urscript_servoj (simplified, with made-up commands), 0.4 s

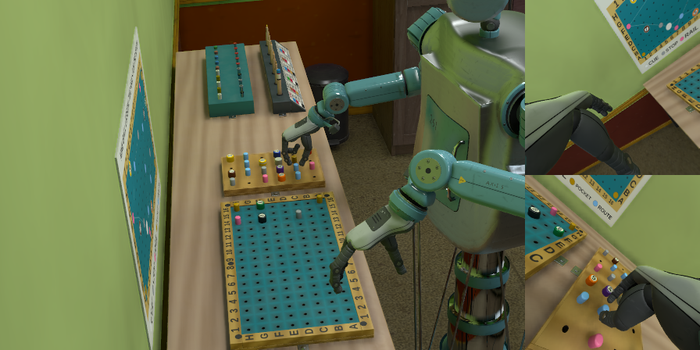R joints -34 38 28 102 40 -41 10, 296 -547 51, 6 -2 -100, 94 -34 6, 9, tips 15 30 124, 16 64 126, 6 44 74. L joints 88 84 -80 129 66 -69 50, 416 344 328, 0 0 -100, -100 0 0, 96, tips 15 12 123, 21 -106 124, 4 -106 125. Torso joints 439. Base. Camera 815 1382 1189, -18 -84 -51, -97 25 -6
right: servoj([-0.5867, 0.6650, 0.4912, 1.7822, 0.7042, -0.7223, 0.1669])
right: rq_move(231)
right: set_thumb([0.015, 0.030, 0.124])
right: set_index([0.016, 0.064, 0.126])
right: set_middle([0.006, 0.044, 0.074])
left: servoj([1.5407, 1.4613, -1.4028, 2.2570, 1.1444, -1.2058, 0.8700])
left: rq_move(0)
left: set_thumb([0.015, 0.012, 0.123])
left: set_index([0.021, -0.106, 0.124])
left: set_middle([0.004, -0.106, 0.125])
set_torso([0.439])
set_base([0.000, 0.000, 0.0000])

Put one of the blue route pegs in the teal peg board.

right: servoj([-0.5730, 0.6589, 0.4711, 1.7537, 0.6996, -0.6992, 0.1556])
right: rq_move(255)
right: set_thumb([0.015, 0.036, 0.124])
right: set_index([0.017, 0.055, 0.126])
right: set_middle([0.006, 0.043, 0.074])
